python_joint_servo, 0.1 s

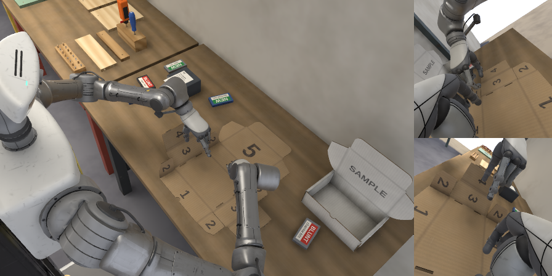R joints 35 43 -45 104 74 -59 -30, 589 -133 79, 1 6 -100, 21 98 6, 21, tips 15 24 122, 17 76 124, 7 47 80, -11 43 71. L joints 36 38 -46 115 63 -65 -12, 554 49 132, 1 -7 -100, -24 97 -7, 64, tips 10 3 134, 16 -107 136, 7 -47 80, -11 -44 71. Torso joints 794. Base. Camera 61 -603 1176, 41 49 -77, 79 -61 3
right.servo_j([0.606, 0.757, -0.780, 1.820, 1.297, -1.036, -0.524])
right.gripper.move(0.021)
right.move_thumb(0.015, 0.024, 0.122)
right.move_index(0.017, 0.076, 0.124)
right.move_middle(0.007, 0.047, 0.080)
right.move_ring(-0.011, 0.043, 0.071)
left.servo_j([0.635, 0.657, -0.798, 2.007, 1.100, -1.139, -0.207])
left.gripper.move(0.064)
left.move_thumb(0.010, 0.003, 0.134)
left.move_index(0.016, -0.107, 0.136)
left.move_middle(0.007, -0.047, 0.080)
left.move_ring(-0.011, -0.044, 0.071)
torso.move(0.794)
base.move(0.000, 0.000, 0.000)

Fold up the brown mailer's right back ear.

right.servo_j([0.619, 0.762, -0.769, 1.780, 1.346, -1.040, -0.583])
right.gripper.move(0.017)
right.move_thumb(0.016, 0.026, 0.122)
right.move_index(0.018, 0.071, 0.124)
left.servo_j([0.636, 0.621, -0.828, 1.985, 1.039, -1.142, -0.175])
left.move_thumb(0.010, 0.004, 0.134)
left.move_ring(-0.011, -0.044, 0.072)
